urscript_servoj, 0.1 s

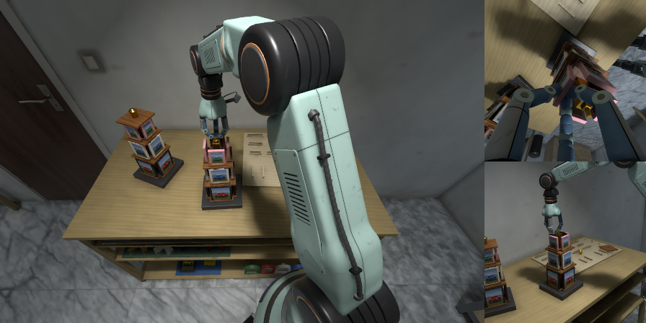R joints 7 27 81 2 68 -156, 542 -65 305, -3 2 -100, -85 52 3, 4, tips 0 -15 146, 6 5 144, -5 5 145. Torso joints 312. Base. Head -34 47. Camera 35 166 764, 56 -38 -74, -56 -83 0
servoj([0.1274, 0.4749, 1.4150, 0.0264, 1.1939, -2.7306])
rq_move(248)
set_thumb([0.000, -0.015, 0.146])
set_index([0.006, 0.005, 0.144])
set_middle([-0.005, 0.005, 0.145])
set_torso([0.312])
set_base([0.000, 0.000, 0.0000])
set_head([-0.5930, 0.8257])

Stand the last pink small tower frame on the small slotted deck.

servoj([0.1267, 0.4731, 1.4178, 0.0269, 1.1936, -2.7301])
rq_move(255)
set_thumb([0.001, 0.002, 0.137])
set_index([-0.007, -0.004, 0.134])
set_middle([0.011, -0.008, 0.133])
